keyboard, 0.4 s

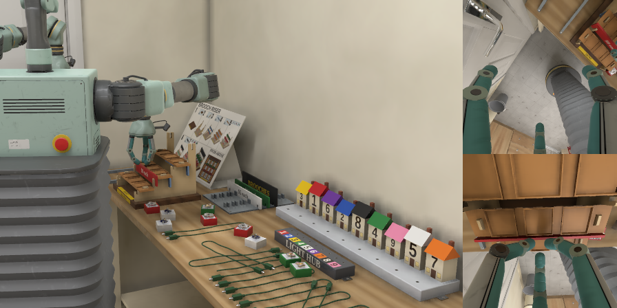R -310 541 2075, -1 100 -2, -10 -2 -100, 19, tips 0 -18 147, 15 9 146, -15 9 146. L -617 326 2143, 0 100 0, 100 0 9, 142, tips 0 82 147, 71 -41 147, -71 -41 147. Base. Camera 666, 0 24 97, 100 -1 0

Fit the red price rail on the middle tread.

R> f8 w1 x1
